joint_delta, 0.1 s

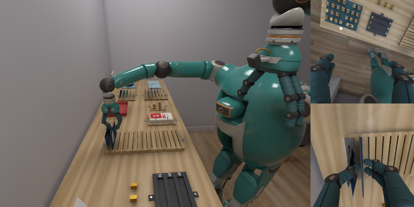R joints 105 36 -112 32 -53 79 26, 651 -253 100, -2 1 -100, -97 25 3, 7, tips 0 -12 145, 12 11 146, -12 12 147. L joints 11 140 27 104 -36 94 -57, 328 292 407, 0 0 -100, 0 -100 0, 126, tips 0 75 145, 12 -74 147, -12 -74 147. Torso joints 465. Base. Camera 707 560 580, -31 -86 -40, -94 34 0

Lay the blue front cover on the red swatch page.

R498498500497500499499501t500499500i500500500m500500500 L499501500499500500499500 B500500500
